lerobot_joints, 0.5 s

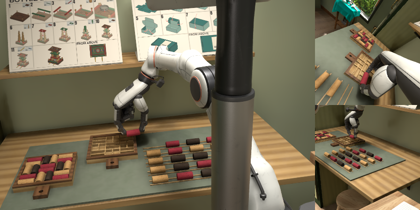R joints -4 36 61 7 90 -112, 720 160 95, 4 -7 -100, 14 99 -7, 27, tips 21 33 176, 21 100 178, 9 61 92, -14 58 83, -30 58 75. Torso joints 425. Base. Camera -401 340 629, 90 -23 -36, -27 -96 -6
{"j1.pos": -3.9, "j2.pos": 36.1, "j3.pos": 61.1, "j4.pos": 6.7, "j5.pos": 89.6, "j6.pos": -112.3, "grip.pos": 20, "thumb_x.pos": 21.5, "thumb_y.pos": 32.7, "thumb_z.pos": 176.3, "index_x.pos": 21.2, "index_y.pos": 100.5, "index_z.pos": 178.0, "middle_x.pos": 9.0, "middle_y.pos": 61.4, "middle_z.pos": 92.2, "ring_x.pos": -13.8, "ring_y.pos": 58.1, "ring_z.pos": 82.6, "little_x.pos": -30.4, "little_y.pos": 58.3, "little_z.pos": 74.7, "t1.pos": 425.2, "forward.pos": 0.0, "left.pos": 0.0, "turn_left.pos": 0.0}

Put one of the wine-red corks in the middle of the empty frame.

{"j1.pos": -11.7, "j2.pos": 43.3, "j3.pos": 49.2, "j4.pos": 2.3, "j5.pos": 86.1, "j6.pos": -102.5, "grip.pos": 9, "thumb_x.pos": 22.2, "thumb_y.pos": 48.6, "thumb_z.pos": 173.2, "index_x.pos": 23.1, "index_y.pos": 85.6, "index_z.pos": 174.8, "middle_x.pos": 9.0, "middle_y.pos": 63.4, "middle_z.pos": 89.2, "ring_x.pos": -14.8, "ring_y.pos": 60.3, "ring_z.pos": 79.6, "little_x.pos": -30.3, "little_y.pos": 58.7, "little_z.pos": 72.7, "t1.pos": 425.2, "forward.pos": 0.0, "left.pos": 0.1, "turn_left.pos": 0.0}
